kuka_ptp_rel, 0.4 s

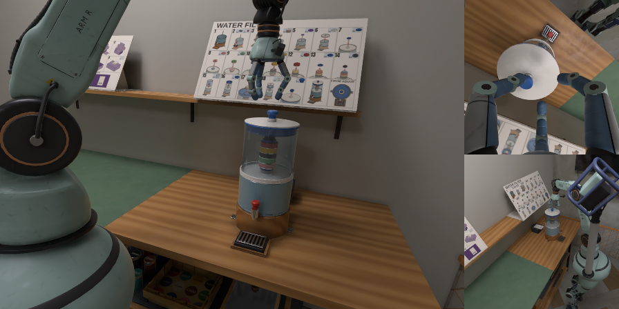R joints 32 18 77 3 78 -126, 450 -271 447, 4 -2 -100, -6 100 -2, 60, tips 0 -38 146, 33 19 146, -33 19 147. Torso joints 314. Base. Camera -274 -437 484, 90 32 -29, 35 -94 5

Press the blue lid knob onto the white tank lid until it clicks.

PTP_REL {A1 0.65, A2 -9.97, A3 12.68, A4 0.11, A5 -2.64, A6 -0.82}
